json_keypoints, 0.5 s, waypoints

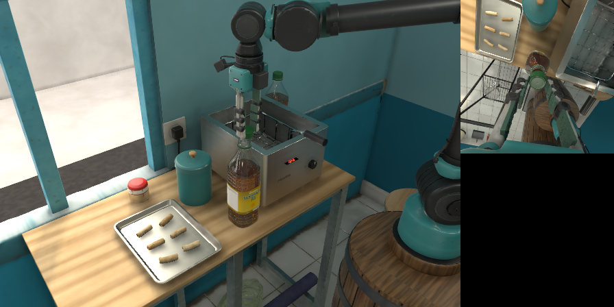R 590 288 311, 0 -1 -100, 10 -100 1, 35. Camera -51 856 780, 66 -52 -54, -63 -78 0
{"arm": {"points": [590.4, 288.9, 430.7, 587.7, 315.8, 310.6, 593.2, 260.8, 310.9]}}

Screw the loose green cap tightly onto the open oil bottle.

{"arm": {"points": [591.5, 290.4, 424.8, 590.5, 299.8, 304.8, 592.5, 279.8, 304.8]}}
